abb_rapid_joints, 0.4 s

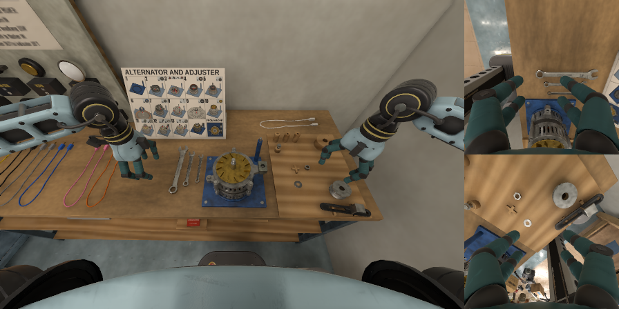R joints 105 83 -104 122 -81 90 -2, 373 -313 169, -7 9 -99, -75 -66 -1, 64, tips 19 -40 131, 19 40 131, -19 40 131, -19 -40 131. L joints 108 73 -108 128 -86 86 54, 379 259 164, 0 0 -100, 100 0 0, 55, tips 19 35 132, 19 -36 131, -19 -35 131, -19 35 131. Torso joints 740. Base. Head 0 54. Camera 125 0 578, 58 0 -81, 0 -100 0
T_ROB_R: MoveAbsJ [105.0,82.6,-103.5,122.0,-81.1,89.6,-1.9], vmax, fine, tool0;
T_ROB_R: g_MoveTo 64.3;
T_ROB_R: Set_thumb [18.6,-40.4,131.1];
T_ROB_R: Set_index [18.6,40.1,131.3];
T_ROB_R: Set_middle [-18.6,39.9,131.3];
T_ROB_R: Set_ring [-18.6,-39.8,131.1];
T_ROB_L: MoveAbsJ [108.1,72.5,-107.7,127.8,-86.3,86.1,54.1], vmax, fine, tool0;
T_ROB_L: g_MoveTo 54.8;
T_ROB_L: Set_thumb [18.7,35.5,131.5];
T_ROB_L: Set_index [18.6,-35.6,131.3];
T_ROB_L: Set_middle [-18.6,-35.2,131.1];
T_ROB_L: Set_ring [-18.6,34.6,131.1];
Set_torso [740.2];
Set_base [0.0,0.0,0.0];
Set_head [0.1,54.4];

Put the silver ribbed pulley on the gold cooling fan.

T_ROB_R: MoveAbsJ [101.5,93.0,-104.3,120.3,-91.7,87.9,5.0], vmax, fine, tool0;
T_ROB_R: g_MoveTo 64.7;
T_ROB_R: Set_thumb [18.3,-41.1,131.4];
T_ROB_R: Set_index [18.6,41.2,131.2];
T_ROB_R: Set_middle [-18.6,39.4,131.6];
T_ROB_R: Set_ring [-18.6,-40.0,131.7];
T_ROB_L: MoveAbsJ [108.0,72.3,-107.7,127.6,-86.3,86.1,54.1], vmax, fine, tool0;
T_ROB_L: g_MoveTo 54.6;
T_ROB_L: Set_thumb [18.7,36.1,131.4];
T_ROB_L: Set_index [18.6,-35.5,131.4];
T_ROB_L: Set_middle [-18.6,-35.1,131.3];
T_ROB_L: Set_ring [-18.6,34.3,131.2];
Set_base [-0.1,0.1,0.0];
Set_head [0.0,54.4];
